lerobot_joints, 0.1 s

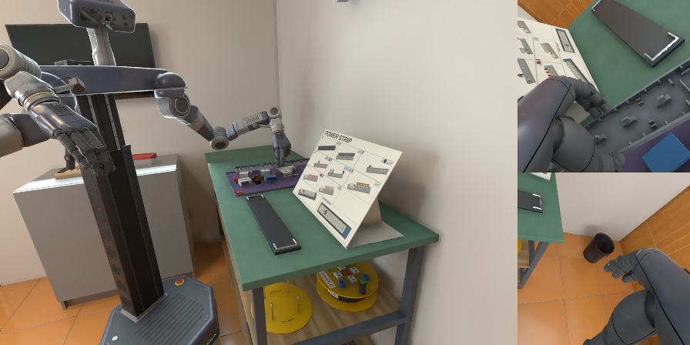R joints 85 81 -43 134 94 -100 35, 322 -259 313, 0 0 -100, 98 17 0, 96, tips 15 -12 123, 21 106 124, 4 106 125, -13 107 122, -28 104 102. L joints 84 55 -53 71 80 -99 -74, 401 487 109, 1 -1 -100, -63 78 -1, 50, tips 16 -14 124, 24 -79 125, 7 -79 125, -10 -42 56, -22 -41 51. Torso joints 560. Base. Camera 911 -516 454, -50 80 -33, 86 51 -6
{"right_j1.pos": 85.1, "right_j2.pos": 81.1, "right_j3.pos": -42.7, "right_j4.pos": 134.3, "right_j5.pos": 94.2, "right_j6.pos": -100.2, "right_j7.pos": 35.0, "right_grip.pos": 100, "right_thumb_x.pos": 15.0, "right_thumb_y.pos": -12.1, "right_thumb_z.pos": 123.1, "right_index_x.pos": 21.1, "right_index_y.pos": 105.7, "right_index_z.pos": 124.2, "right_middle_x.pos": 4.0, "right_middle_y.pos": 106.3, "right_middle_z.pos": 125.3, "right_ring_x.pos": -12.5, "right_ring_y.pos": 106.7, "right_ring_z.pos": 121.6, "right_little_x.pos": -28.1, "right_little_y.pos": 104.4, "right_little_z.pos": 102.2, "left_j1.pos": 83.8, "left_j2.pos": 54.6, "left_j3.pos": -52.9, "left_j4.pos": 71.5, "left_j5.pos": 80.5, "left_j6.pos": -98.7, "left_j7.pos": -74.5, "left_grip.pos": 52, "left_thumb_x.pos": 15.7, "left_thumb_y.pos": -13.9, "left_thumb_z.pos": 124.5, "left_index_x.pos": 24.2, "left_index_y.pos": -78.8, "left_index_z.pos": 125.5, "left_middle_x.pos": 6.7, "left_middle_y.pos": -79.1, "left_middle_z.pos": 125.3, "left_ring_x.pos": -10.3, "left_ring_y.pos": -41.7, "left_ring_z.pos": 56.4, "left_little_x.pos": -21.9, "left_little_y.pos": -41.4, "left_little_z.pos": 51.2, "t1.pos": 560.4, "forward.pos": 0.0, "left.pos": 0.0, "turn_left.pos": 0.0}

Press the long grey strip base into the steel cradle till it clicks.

{"right_j1.pos": 85.1, "right_j2.pos": 80.9, "right_j3.pos": -42.7, "right_j4.pos": 134.4, "right_j5.pos": 94.2, "right_j6.pos": -100.1, "right_j7.pos": 35.0, "right_grip.pos": 100, "right_thumb_x.pos": 14.9, "right_thumb_y.pos": -12.0, "right_thumb_z.pos": 123.1, "right_index_x.pos": 21.1, "right_index_y.pos": 105.6, "right_index_z.pos": 124.3, "right_middle_x.pos": 3.9, "right_middle_y.pos": 106.3, "right_middle_z.pos": 125.3, "right_ring_x.pos": -12.6, "right_ring_y.pos": 106.7, "right_ring_z.pos": 121.6, "right_little_x.pos": -28.1, "right_little_y.pos": 104.3, "right_little_z.pos": 102.2, "left_j1.pos": 86.3, "left_j2.pos": 56.3, "left_j3.pos": -53.1, "left_j4.pos": 76.4, "left_j5.pos": 84.6, "left_j6.pos": -105.6, "left_j7.pos": -75.9, "left_grip.pos": 37, "left_thumb_x.pos": 18.2, "left_thumb_y.pos": -43.9, "left_thumb_z.pos": 117.4, "left_index_x.pos": 22.7, "left_index_y.pos": -63.4, "left_index_z.pos": 122.6, "left_middle_x.pos": 6.1, "left_middle_y.pos": -63.6, "left_middle_z.pos": 121.3, "left_ring_x.pos": -10.2, "left_ring_y.pos": -43.7, "left_ring_z.pos": 55.5, "left_little_x.pos": -21.4, "left_little_y.pos": -41.1, "left_little_z.pos": 51.3, "t1.pos": 560.9, "forward.pos": 0.2, "left.pos": -0.2, "turn_left.pos": 0.0}
